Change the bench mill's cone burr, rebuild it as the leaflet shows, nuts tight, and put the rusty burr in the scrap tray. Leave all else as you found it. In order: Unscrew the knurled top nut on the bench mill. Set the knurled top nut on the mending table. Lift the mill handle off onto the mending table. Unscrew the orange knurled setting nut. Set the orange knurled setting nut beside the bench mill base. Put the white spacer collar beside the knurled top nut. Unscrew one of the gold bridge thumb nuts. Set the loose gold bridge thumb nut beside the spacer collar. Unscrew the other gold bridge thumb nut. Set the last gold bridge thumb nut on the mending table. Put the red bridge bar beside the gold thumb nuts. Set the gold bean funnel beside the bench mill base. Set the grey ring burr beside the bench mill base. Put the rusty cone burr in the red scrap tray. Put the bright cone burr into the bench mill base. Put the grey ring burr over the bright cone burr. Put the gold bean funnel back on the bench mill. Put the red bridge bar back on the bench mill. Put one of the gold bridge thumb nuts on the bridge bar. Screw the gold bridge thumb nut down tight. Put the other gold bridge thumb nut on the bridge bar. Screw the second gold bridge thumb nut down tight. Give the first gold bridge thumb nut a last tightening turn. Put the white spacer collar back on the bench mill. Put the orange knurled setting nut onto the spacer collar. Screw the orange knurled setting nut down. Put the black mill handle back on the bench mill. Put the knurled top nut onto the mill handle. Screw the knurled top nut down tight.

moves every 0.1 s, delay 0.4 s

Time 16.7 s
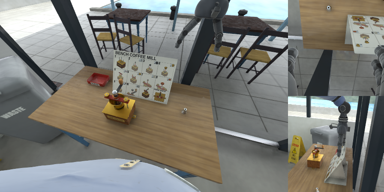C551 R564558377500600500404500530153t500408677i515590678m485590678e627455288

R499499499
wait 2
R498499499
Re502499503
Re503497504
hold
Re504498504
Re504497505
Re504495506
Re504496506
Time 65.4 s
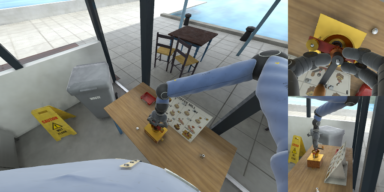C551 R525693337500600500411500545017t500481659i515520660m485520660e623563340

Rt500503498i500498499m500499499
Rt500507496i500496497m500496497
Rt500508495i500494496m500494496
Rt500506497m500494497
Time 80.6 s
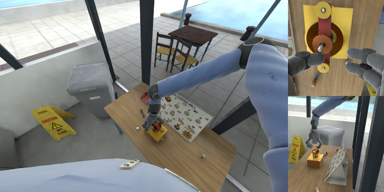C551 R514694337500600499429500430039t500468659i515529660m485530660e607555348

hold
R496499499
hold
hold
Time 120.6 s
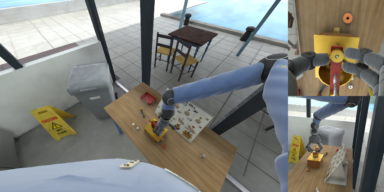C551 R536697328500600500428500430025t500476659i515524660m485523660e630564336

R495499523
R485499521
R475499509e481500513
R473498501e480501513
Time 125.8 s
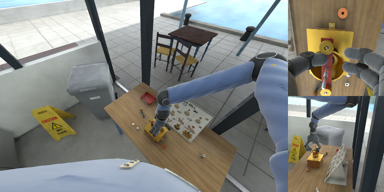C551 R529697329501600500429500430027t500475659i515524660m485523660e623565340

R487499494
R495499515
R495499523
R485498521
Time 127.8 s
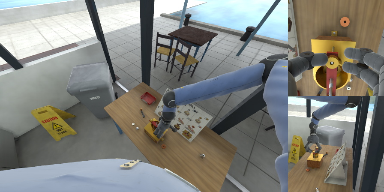C551 R533697326500600500428500430028t500473659i515524660m485523660e630565336

R525498504500518501500
R520499493500533501500t500500499e526504483
R510500491500541500500t500499500e514506490
R501499495500543499500
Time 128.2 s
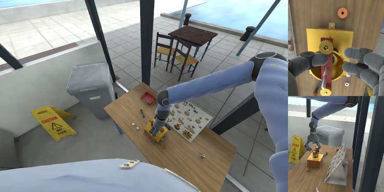C551 R529697329501600500428500430026t500475659i515524660m485523660e623565340

R497499498499543499500
R497499499499540500500
R499499500500526500500
hold
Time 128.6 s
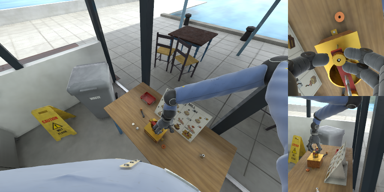C551 R535697328499600500404499471026t500476658i515524660m485523660e631566335

hold
hold
hold
hold
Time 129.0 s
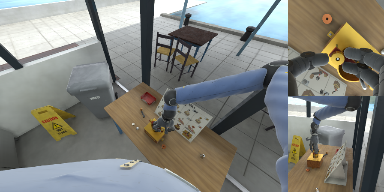C551 R535697328500600500401500517026t500475658i515524660m485523660e634570333

R498499499
R498499499
hold
hold
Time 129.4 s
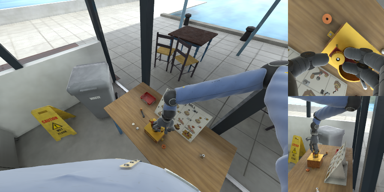C551 R535697328500600500401500517026t500475658i515524660m485523660e633570333

Rt500505500i500495500m500495500
R498499500500499500500
Ri500495500m500495500
R499499499500498500500t500499500i500495500m500495500e500495500
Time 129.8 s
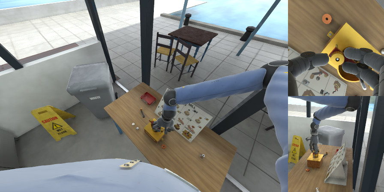C551 R535697328500600500401500517026t500475658i515524660m485523660e633570333

Rt500498500i500499500m500495500e500496500
R499499499500499499500m500495500
R499499500500499499500t500502499i500497499m500499499
R499499500500495500500t500505498i500495498m500497498
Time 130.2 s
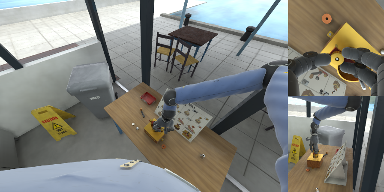C551 R535697328500600500401500516017t500479659i515519660m485518660e633570333

R499499499500479500500t500506497i500494497m500496497
R499498500501462500500t500504498i500496498m500497498
R499498500501453500500t500504499i500495498m500496498
R499498500500450500500t500505499i500494498e498489502
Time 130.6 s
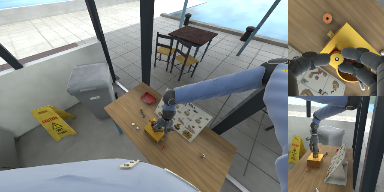C551 R535697328500600500401500513016t500479658i515518660m485516660e632568334

R499498500500449500500t500505498i500493497m500495498
R498498500501449500500
R498499500501450500500e498489503
R498499500500450500500
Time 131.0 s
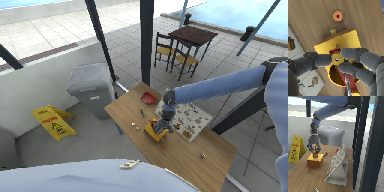C551 R535697328500600500408500460013t500481657i515517660m485515660e631567335

R499499499500449500500
R498499499500449500500e498489503
R498499500501449500500
R499497500501459500500
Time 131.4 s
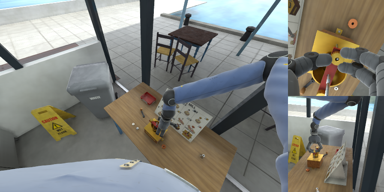C551 R534697329500600500459500409012t500481658i515517660m485514660e629562337

R499495500500478500500
R500494500
hold
hold
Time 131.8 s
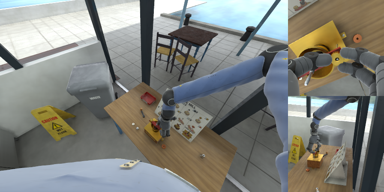C551 R534697328500600500531500405012t500481658i515517660m485514660e626557339

hold
Rt500503499i500497499m500498499
R499498500500502500500t500501500i500499500m500499500
Rt500499500i500501500m500501500
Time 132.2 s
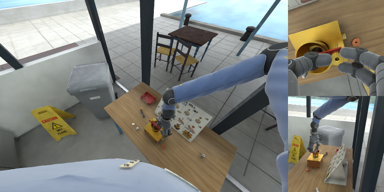C551 R534695328500600500542500409012t500481658i515516660m485514660e626555339

R499499500500506500500t500497500i500503500m500503500
R499500500500522500500t500496499i500504499m500504499
R499500500500540500500e508509495
R500500499500549500500t500499500m500502500
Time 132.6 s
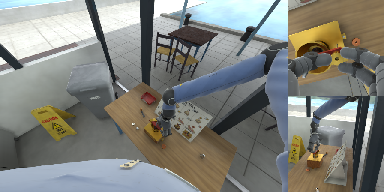C551 R534695328500600500541500409013t500480658i515517661m485515660e626555339

R500500499500550500500e507510494
R499500499499549500500i500501500m500503500
R499500500499549500500
R500501498499549499500m500502500e507511495
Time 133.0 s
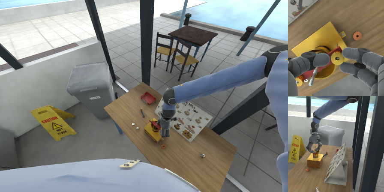C551 R534695329500600500503500400021t500477658i515521660m485519659e627557338

R500501498500549499500
R498500499500549500500e505509495
R499500498500549500500
R499500498500549500500
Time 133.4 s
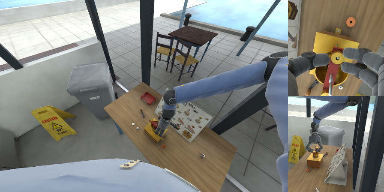C551 R535696328500600499436499423022t500477658i515522660m485521659e630562336

R499500498499544500500e506510494
R499499499500527500500
hold
hold
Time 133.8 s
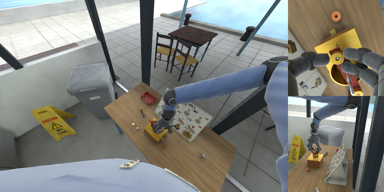C551 R535697328500600500401500484023t500477658i515522660m485522659e632566335

Rt500501500
Rt500505500i500495500m500496500
R499499500500499499500
Rt500504500i500495500m500496500
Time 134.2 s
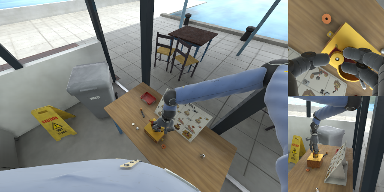C551 R535697328500600500401500517023t500477658i515522660m485522659e633569333

R498499499500498500500t500498500i500501500m500496501
Ri500501500m500496501
R499500500500495500500t500500499i500499499m500501500
R499500500500479500500t500504499i500496499m500500499
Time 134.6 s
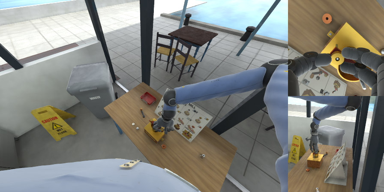C551 R535697328500600500401500516016t500480658i515519660m485518659e632569334

R499499500500462500500t500505498i500495498m500498498e499492501
R499498500500453500500t500503499i500496499m500498499
R498498500501452500500t500503499i500497499m500498499
R498499500501451500500i500496498m500498499e498491502
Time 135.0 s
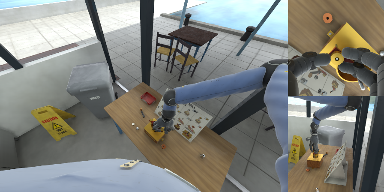C551 R535697328500600500400500509017t500479658i515519660m485517660e632569334

R498499500501451500500t500504498
R498499499500451500500i500494497
R499498499500451500500t500504498i500493497e498489502
R500498498501449500500t500505498m500499500
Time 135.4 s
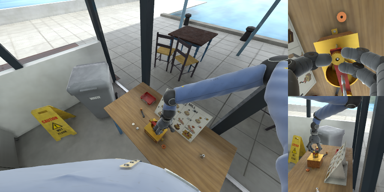C551 R535697328500600500416500446014t500481658i515518660m485515659e631566335

R500498498501448500500m500501500
R500498498501449500500t500506498i500489496m500499500e497488502
R501498499500455500500
R501496499500473500500
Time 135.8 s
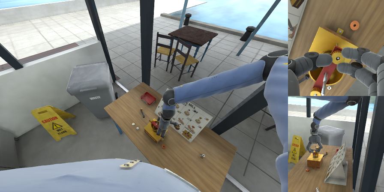C551 R534697329500600500472500404012t500482657i515520660m485512658e629562337

R502495500t500506497
Ri500489495
Rt500507497i500488494
hold
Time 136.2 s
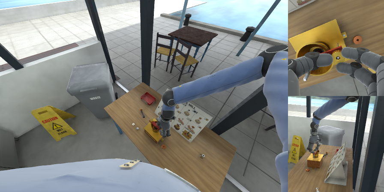C551 R534698328500600500538500408010t500483658i515519661m485511658e626558339

hold
R499499499m500497499
hold
hold
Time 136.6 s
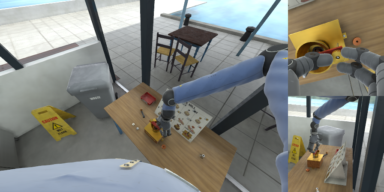C551 R534697328499600500541500409010t500483658i515517661m485513659e626557339

hold
R499499499500500500500
hold
hold
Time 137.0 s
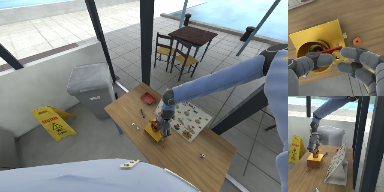C551 R533697328499600500541500409010t500483658i515517661m485513660e626557339

hold
R500499500500501499500t500505498i500491494
R501498500t500502499i500496498m500499500
R502498500500501499500t500499500i500501500m500501500
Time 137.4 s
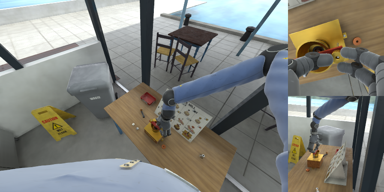C551 R533697328499600500541500409010t500483658i515517661m485513660e626557339

R502499500500505499500t500498500i500502500m500502500
R502499500500522500500t500497500i500503499m500504500
R502500500500540500500t500496500i500504499m500505500e510508494
R501500500499549500500t500495501i500504499m500508501
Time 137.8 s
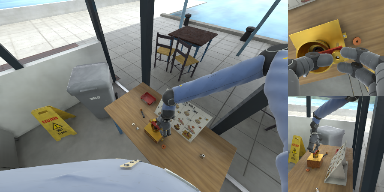C551 R533696328500600500541500409010t500483658i515517662m485513660e626557339

R499500500499550500500t500495500i500502499m500507500
R499500499499550499500t500498500e508512495
R499500499500549499500m500501500
R499500499500549499500t500500501e505509496
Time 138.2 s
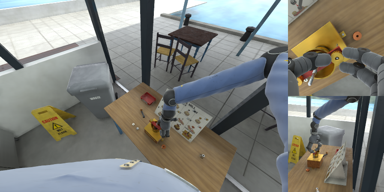C551 R534697328500600500503500400018t500479658i515521661m485518660e628559338

R499501498500549500500
R499500498500549500500m500499500e508510494
R500500498499549500500
R499500499499549500500e508509494
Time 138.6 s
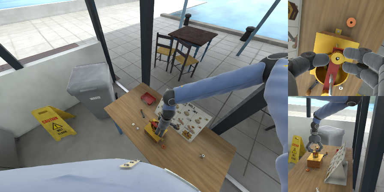C551 R534697328500600500436500423024t500476658i515522660m485523660e630564336

R499501499500544500500
R498500499500527499500
R498499499500510500500
hold
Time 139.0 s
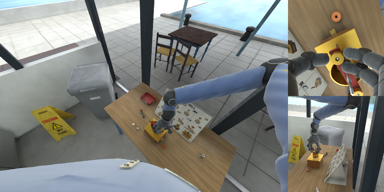C551 R535698328500600500401500484024t500476659i515522660m485522660e632568334

hold
R499499499500499499500t500505500i500495500m500495500
hold
R499499499500498500500t500505500i500495500m500495500
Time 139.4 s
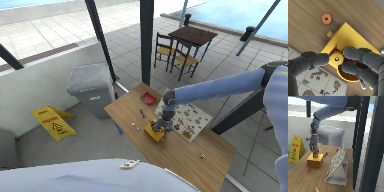C551 R535698328500600500402500517024t500476659i515522660m485522660e633570333

Rt500500499i500495500m500495500
R499499499500498500500t500498499i500500499m500495500
Ri500500499m500495500
R499499500500499500500t500502500i500498499m500500499
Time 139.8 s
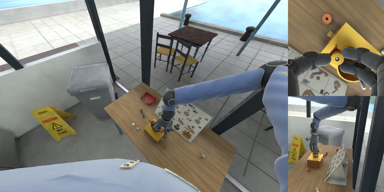C551 R535698328500600500401500516016t500480659i515519660m485518660e632570334

R499499500500495500500t500504499i500495499m500499499
R499499500501479500500t500505498i500495498m500498498
R499499500501462500500t500505498i500495498m500497498e498491502
R499499500500453500500m500496498
